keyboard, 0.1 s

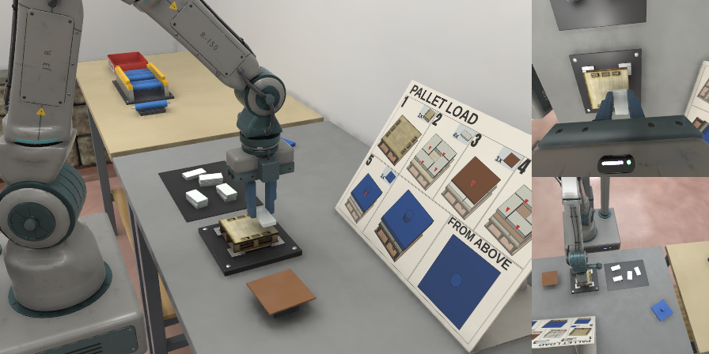R -10 479 806, 0 100 1, 91 -1 42, 25. Base. Camera 552, 0 46 89, 100 0 0

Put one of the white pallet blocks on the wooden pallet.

> d1 f1 w1 x10
